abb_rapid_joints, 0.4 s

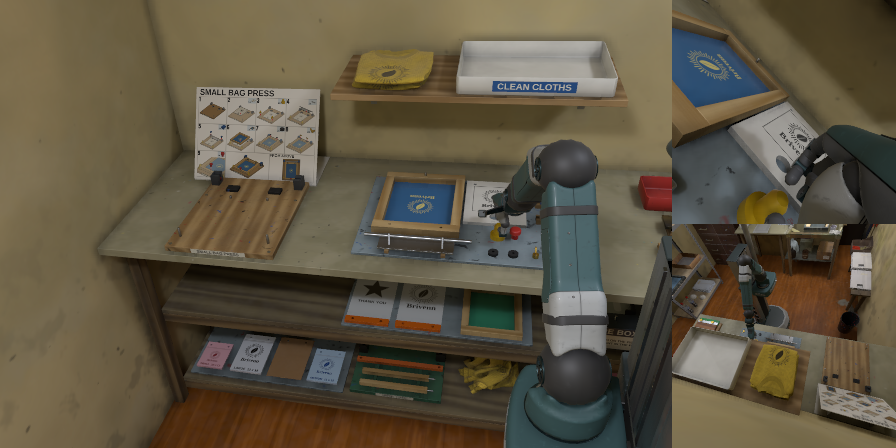R joints 78 31 105 -1 0, 203 -606 42, 3 -14 -99, 20 -97 14, 19, tips 17 23 107, 17 71 108, 6 43 74. Torso joints 505. Base. Camera 201 768 1004, 26 -78 -57, -96 -26 -7
MoveAbsJ [78.1,31.0,104.7,-0.8,0.1], vmax, fine, tool0;
g_MoveTo 19.2;
Set_thumb [16.8,23.1,106.5];
Set_index [16.7,71.1,107.9];
Set_middle [6.1,43.4,74.0];
Set_torso [505.0];
Set_base [0.0,0.0,0.0];

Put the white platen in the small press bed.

MoveAbsJ [78.2,32.5,105.1,-2.8,0.0], vmax, fine, tool0;
Set_thumb [16.8,22.9,107.3];
Set_index [16.5,71.1,107.8];
Set_middle [6.1,43.4,74.1];
Set_base [0.1,0.0,0.0];
